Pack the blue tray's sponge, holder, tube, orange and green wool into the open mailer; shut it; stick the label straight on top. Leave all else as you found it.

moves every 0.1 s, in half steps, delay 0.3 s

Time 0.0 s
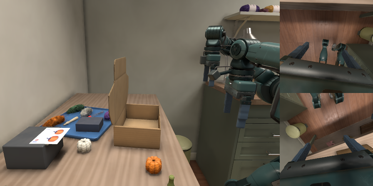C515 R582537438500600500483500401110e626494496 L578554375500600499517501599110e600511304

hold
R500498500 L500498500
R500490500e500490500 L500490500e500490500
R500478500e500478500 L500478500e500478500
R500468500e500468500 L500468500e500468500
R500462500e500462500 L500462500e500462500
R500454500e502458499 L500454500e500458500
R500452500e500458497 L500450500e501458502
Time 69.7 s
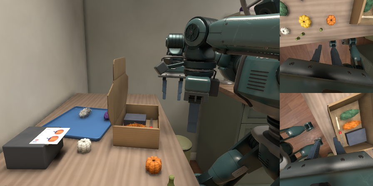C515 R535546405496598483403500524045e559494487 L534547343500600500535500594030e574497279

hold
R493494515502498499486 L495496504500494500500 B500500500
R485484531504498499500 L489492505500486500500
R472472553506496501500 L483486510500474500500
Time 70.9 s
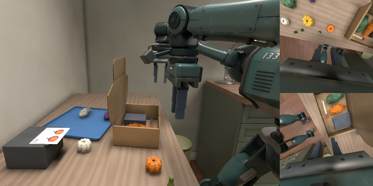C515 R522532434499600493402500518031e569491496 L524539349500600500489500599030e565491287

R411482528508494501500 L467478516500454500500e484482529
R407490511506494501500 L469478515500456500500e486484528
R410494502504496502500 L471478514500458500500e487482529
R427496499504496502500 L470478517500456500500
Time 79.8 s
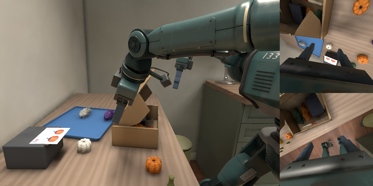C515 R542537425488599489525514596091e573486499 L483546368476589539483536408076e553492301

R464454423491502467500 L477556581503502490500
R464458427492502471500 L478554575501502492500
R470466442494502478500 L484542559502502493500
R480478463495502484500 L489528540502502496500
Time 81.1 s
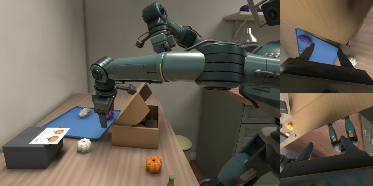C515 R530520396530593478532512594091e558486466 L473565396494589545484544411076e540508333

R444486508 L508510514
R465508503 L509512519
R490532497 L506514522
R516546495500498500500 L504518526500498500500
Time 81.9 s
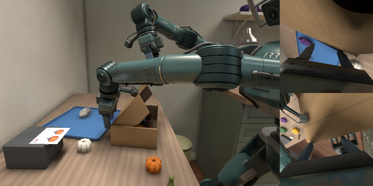C515 R521524397529593478530512595091e556490462 L475570403493589545485544411076e540510336

R541560495496498495500 L511512515
R531558495488494501500 L510508507
R519556499481492504500 L509506506
R500556500479494508500
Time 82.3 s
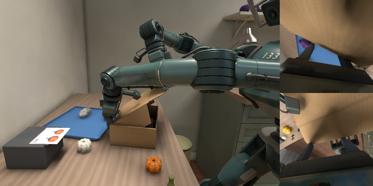C515 R531537396534591477530512594091e556496470 L477573407493589545485543411076e540511338

R481554501480498510500 L505506504
R460546502480502510500
R446536504479504513500e503526518
R449520508479510515500e510520530
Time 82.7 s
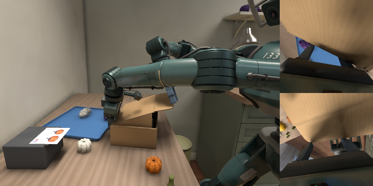C515 R535549396533589467527524593092e556505478 L477573407492589544484543411076e540511338

R463506510482516516500e515512538 L506504505
R479498513489518513500e517502537
R493496510496516508500
R495496506499510506500
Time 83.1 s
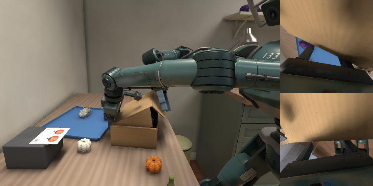C515 R527555397524585453531539587092e558509485 L478574408494589545484543411076e540511338

hold
hold
R492498506513500508500
R489496508527498517500
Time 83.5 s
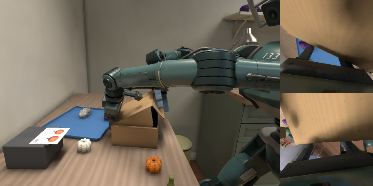C515 R526555398515584448537544582091e560509489 L478574408493589545485543411076e540511338

R484492509540496528500
R481490514549494534500
R481488514554492537500
R483486510554488540500
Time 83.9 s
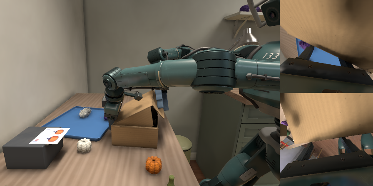C515 R526554399508591460532536588091e559502484 L478574408493589545485543411076e540511338

R484486509552486541500
R486486508549486541500
R485486506547482537500
R484484505548480535500
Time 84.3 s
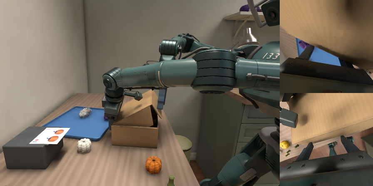C515 R523552401483598496517507598091e559487471 L478574408493589545485544411076e540511338

R484484502547476530500
R484484502544472527500
R478486501536462523500
R476488500530454518500
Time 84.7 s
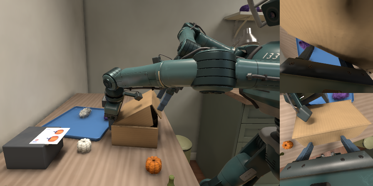C515 R521549402455586523504476597091e561478457 L478574408493589545485544411076e540511338

R474494502519456513500e510484510
R477502502510464507500
R484514505502484499500
R490524507496508491500
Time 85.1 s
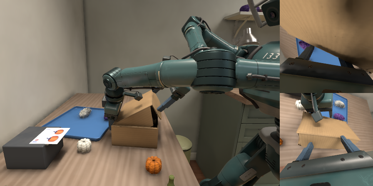C515 R518547401435572525481453586091e563474455 L478574408493589545485544411076e540511338

R492524506498520484500
R495520504501524482500
R498520501502522479500
R502522503498518477500 L502500499
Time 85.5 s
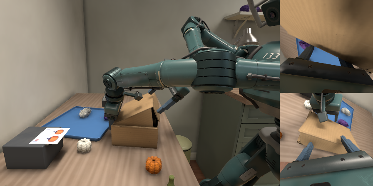C515 R516550402437575519472455585092e561477457 L478574408493589545485544411076e540511338

R505522504488508474500 L496494498
R508520501482500471500 L492482496
R514520499480492470500 L489456485
R516522498482486469500 L486434478506500501500
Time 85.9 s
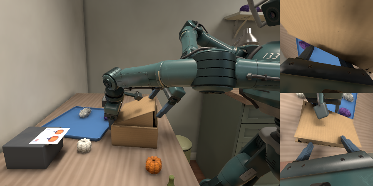C515 R517555402454585526475460588092e559482457 L478574408493589545485543411076e540511338

R513524498482486469500 L482432496519496506500
R510526497483490470500 L477440519535490511500
R506526498486494473500 L469446535548482515500
R502524499487498479500 L460448537555474517500
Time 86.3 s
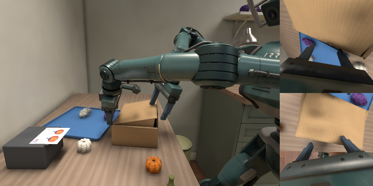C515 R521559402475596510461480590092e557489466 L475563405492587548485547413076e540507334

R500518500489500488500 L452446525556466516500
R498510501491500494500 L448444506553462516500
R498488501495502496500 L445446483548456515500
R499472506499506498500 L442452465544450510500
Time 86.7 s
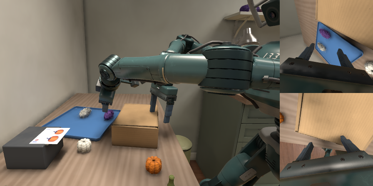C515 R522564401492600499456497590091e556496470 L467551413473563573491574433076e541511324

R499458516500520497500 L445464448537448507500
R500454527500534497500 L453472435532448504500
R501458539501546494500 L460484421526446498500e511402509
R501460546502554493500 L463498405521442495500e513416515
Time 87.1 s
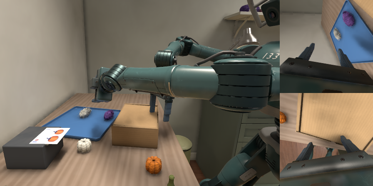C515 R522561402495600497459501591091e557494472 L455540408442532575502592462076e543510316

R501466542502552493500 L472514390513440491500e514438509
R501476532501542494500 L485528385509442486500e513462498
R500484520500526497500e510484507 L500540384506442481500e511478487
L515548388501446477500e509492479
